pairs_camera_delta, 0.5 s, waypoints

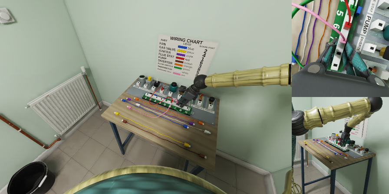R 263 45 851, -29 59 76, 46 -61 65, 26. Base. Camera 684, 0 -72 -69

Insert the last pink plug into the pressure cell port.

position x=+32 y=-75 z=-92 rotation rx=-0.1 ry=+0.0 rz=+0.0 grip=+1 | base forward=+0 left=+0 turn_left=+0.0
